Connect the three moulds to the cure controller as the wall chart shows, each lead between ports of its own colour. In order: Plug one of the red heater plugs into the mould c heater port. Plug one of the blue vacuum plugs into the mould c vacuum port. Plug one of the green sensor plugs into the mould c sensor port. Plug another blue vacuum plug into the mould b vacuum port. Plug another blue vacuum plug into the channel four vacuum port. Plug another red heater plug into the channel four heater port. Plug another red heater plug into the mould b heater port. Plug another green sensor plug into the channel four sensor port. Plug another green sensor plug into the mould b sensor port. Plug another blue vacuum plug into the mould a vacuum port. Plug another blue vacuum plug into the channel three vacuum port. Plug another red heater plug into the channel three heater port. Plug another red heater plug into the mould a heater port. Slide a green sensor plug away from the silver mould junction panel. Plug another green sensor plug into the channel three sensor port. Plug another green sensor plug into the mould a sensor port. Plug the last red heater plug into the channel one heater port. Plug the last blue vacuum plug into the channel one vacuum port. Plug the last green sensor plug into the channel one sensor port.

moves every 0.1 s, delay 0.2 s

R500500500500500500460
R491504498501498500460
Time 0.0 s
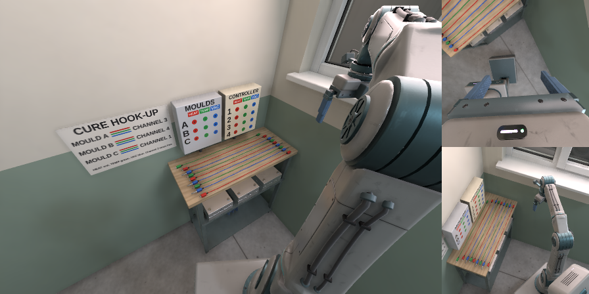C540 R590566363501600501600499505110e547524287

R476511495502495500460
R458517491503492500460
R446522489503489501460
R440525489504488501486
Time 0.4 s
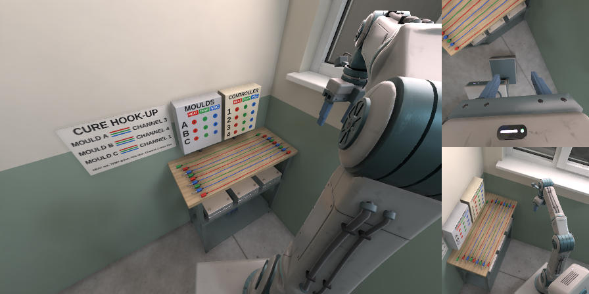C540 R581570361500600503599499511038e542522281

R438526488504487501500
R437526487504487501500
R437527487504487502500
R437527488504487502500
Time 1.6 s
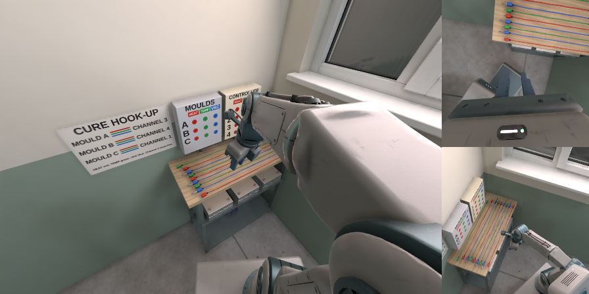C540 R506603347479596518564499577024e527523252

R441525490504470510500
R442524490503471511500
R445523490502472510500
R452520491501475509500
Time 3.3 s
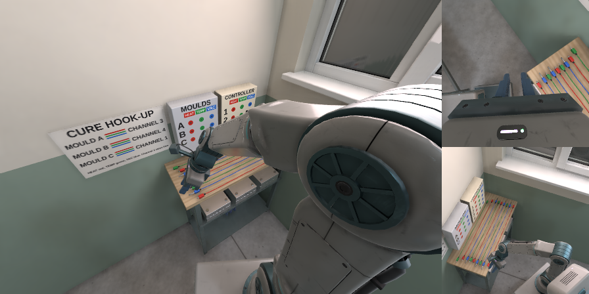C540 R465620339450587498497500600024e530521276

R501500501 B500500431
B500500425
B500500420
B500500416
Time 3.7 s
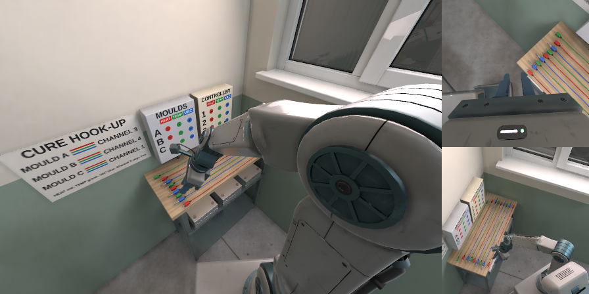C540 R466620339450587498497500600024e530521276

B500500414
B500500413
B500500415
B500500419
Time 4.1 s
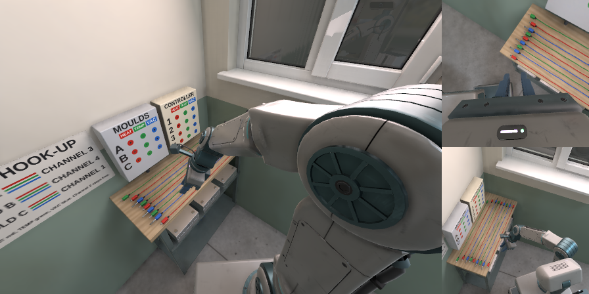C540 R466620339450587498497500600024e530521276

B500500424
B500500431
B500500439
B500500449
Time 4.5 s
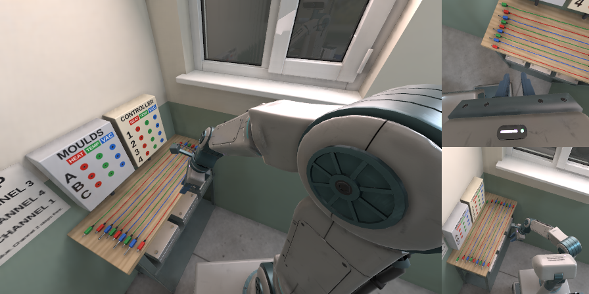C540 R466620339450587498497500600024e531521276

B500500459
B500500470
B500500482
R499500499 B502500493
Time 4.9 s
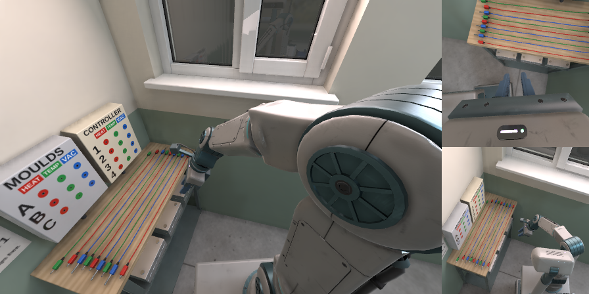C540 R466620339450587498497500600024e530521276

B509500500
B521500501
B535500501
B547500500
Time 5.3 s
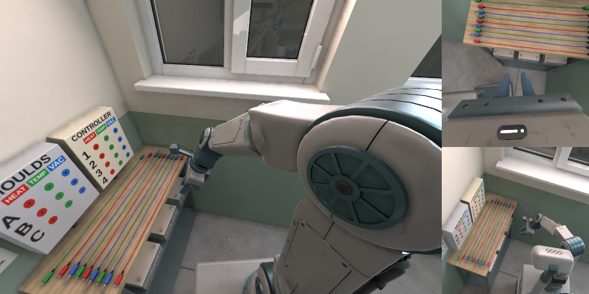C540 R465620339450587498497500600024e530521277

B557500501
B564500501
B568500501
B568500500
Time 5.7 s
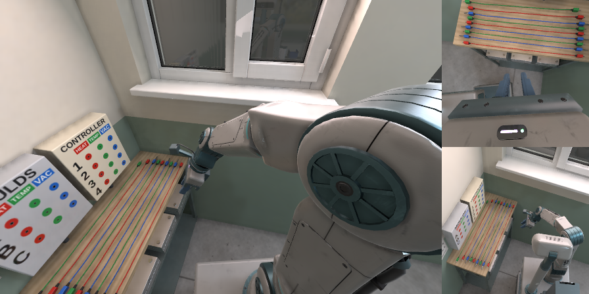C540 R465620339450587498497500600024e530521279

B565500500
B560500500
B552500500
B542500500
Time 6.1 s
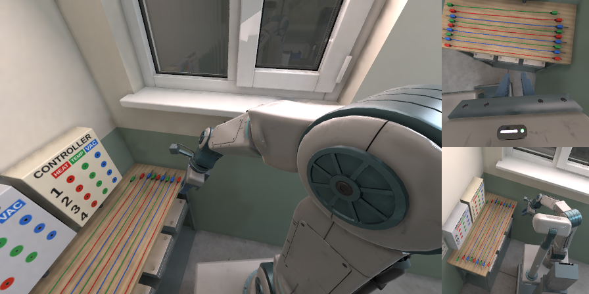C540 R465620339450587498497500600024e530521275

B529500500
B514500500
B504500503
B500500509
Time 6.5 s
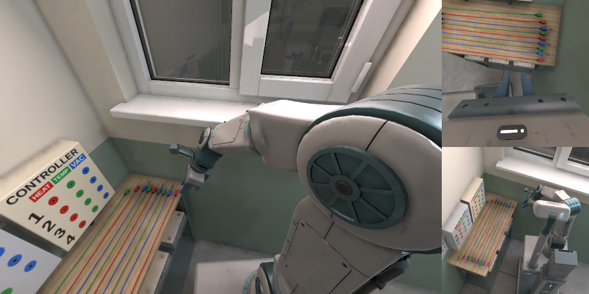C540 R465620339450587498497501600024e530521275

B502500518
B504500526
B506500535
B506500542
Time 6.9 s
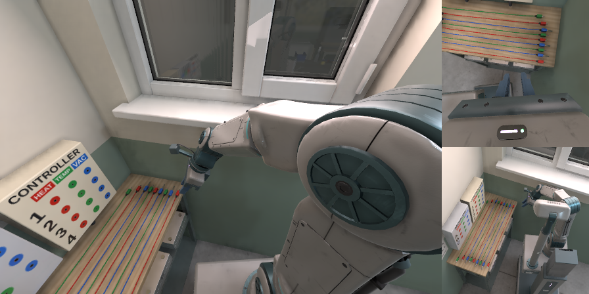C540 R465620339450587498497500600024e530521275

R499500499 B507500550
B509501556
B510501563
B511501569
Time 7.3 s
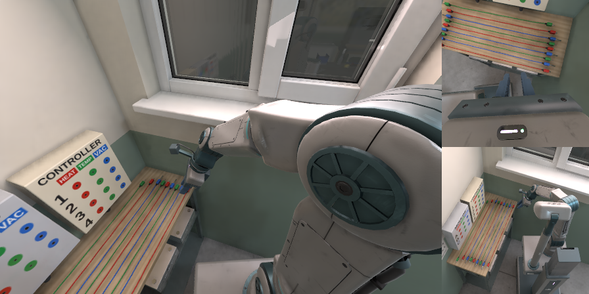C540 R465620339450587498497500600024e530521275

B511501573
B512501578
R500500500500499500500 B513501582
B513501586
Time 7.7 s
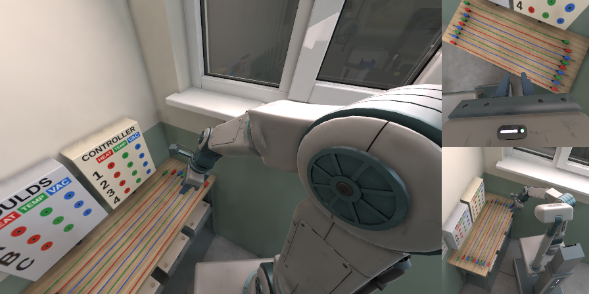C540 R465620339450587498497500600024e530521275

B513501588
B514501590
B514501591
B514501591
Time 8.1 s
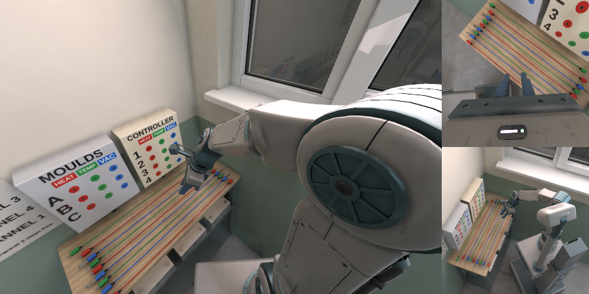C540 R465620339450587498496500600024e530521275

B514501590
B514501588
B513501586
B512501582
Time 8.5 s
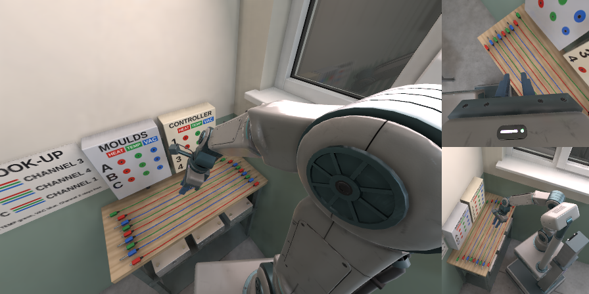C540 R465620339450587498496500600024e529521276

B512501578
B511501573
B510501568
B509501562
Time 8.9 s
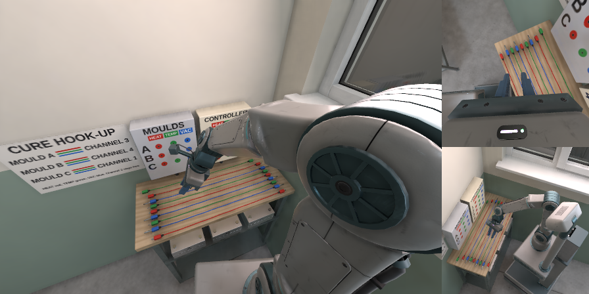C540 R465620339450587498496500600024e530521276

B509501555
B508501548
B507501540
B505501532
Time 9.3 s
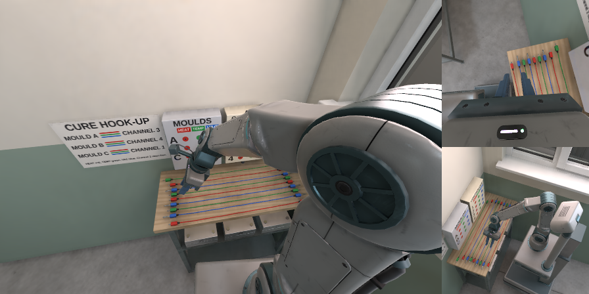C540 R465620339450587498496500600024e530521276

R501499501 B503501524
R501500501500501500500 B502501516
R501500501
hold
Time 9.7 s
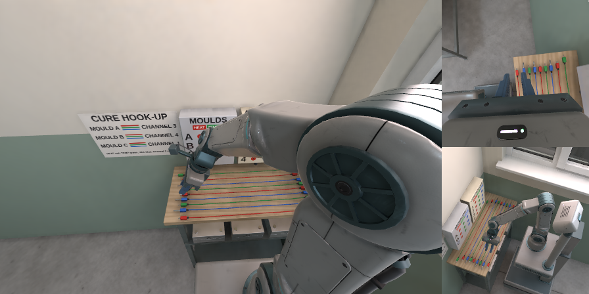C540 R465620339450587498496500600024e530521276

hold
hold
hold
R500501500 B500500500
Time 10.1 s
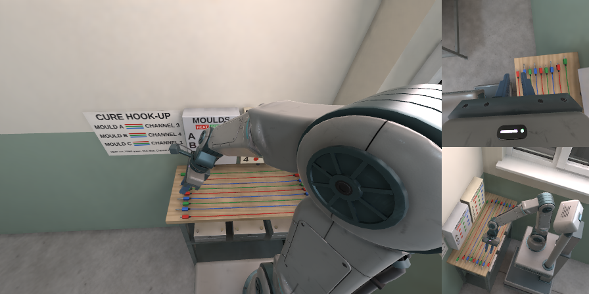C540 R465620339450587498497500600024e530521276

R500505500e500505500
R500511500e500511500
R500517500e500518499
R500522500e500521500
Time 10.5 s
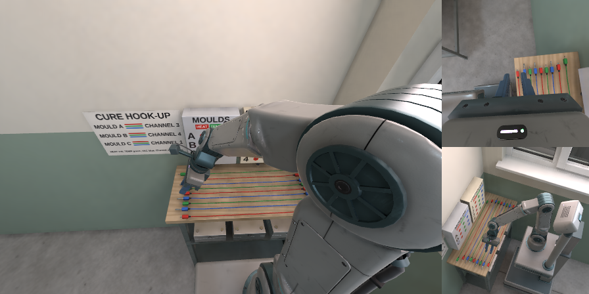C540 R465620339450587498497500600024e530521276

R500527500e500523503
R500527500e500523504
R500524500e500522502
R501522500e500522500
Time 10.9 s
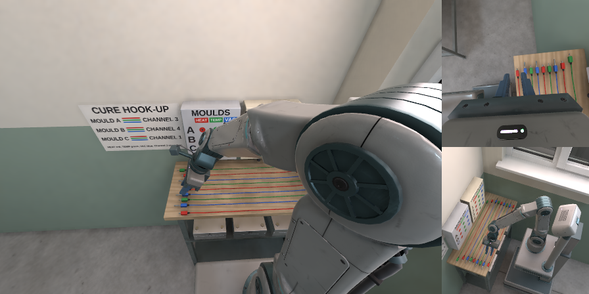C540 R465622339450587498497500600024e530520276

R500520500e500522499
R500521500e500522499
R500521500e500522500
R500522500e500522500
